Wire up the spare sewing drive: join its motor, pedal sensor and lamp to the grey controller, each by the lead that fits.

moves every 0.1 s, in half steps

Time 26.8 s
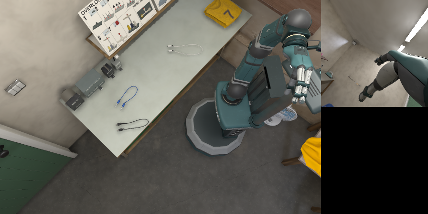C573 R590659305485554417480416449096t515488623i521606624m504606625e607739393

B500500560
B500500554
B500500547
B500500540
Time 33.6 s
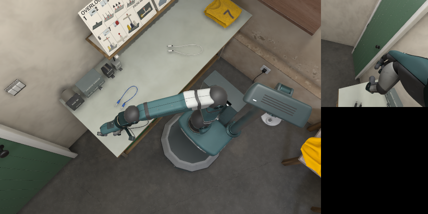C573 R430792307490599489401489495015t517526606i517568607m506543575e552738334

R481630589502520494500
R487628589500522494500
R491626592500522494500
R493624596500522496500
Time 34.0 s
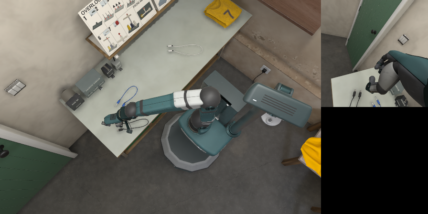C573 R428819325493599490401494511015t517526606i517568607m506543575e545738333

R496624600500522496500
R500622602500524496500
R504618605500524496500
R506616609500524498500
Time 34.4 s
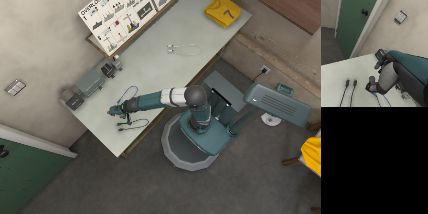C573 R428845346494599491404497528015t517526606i517568607m506543575e530740335

R508614611500524498500
R510612611500526498500
R511610615500526498500
R513606615500524498500
